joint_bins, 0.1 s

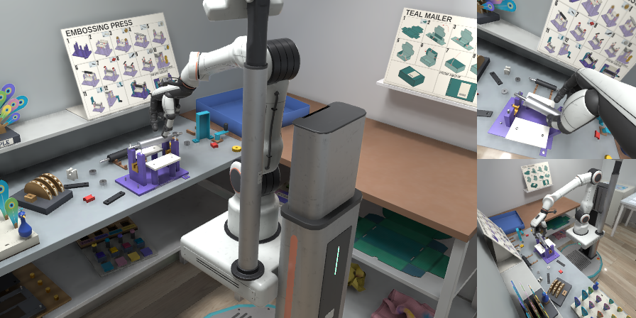R joints 16 -17 129 17 38 -33, 524 -36 171, 5 19 -98, 99 -13 2, 20, tips 21 37 177, 21 97 178, 9 60 103, -14 57 93, -30 56 84. Torso joints 401. Base. Camera -752 971 889, 60 -66 -46, -73 -68 2

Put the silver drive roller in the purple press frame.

145 132 126 146 143 99 24 128 128 128 128 128 128 128 128 128 128 128 128 128 128 128 128 128 128 128
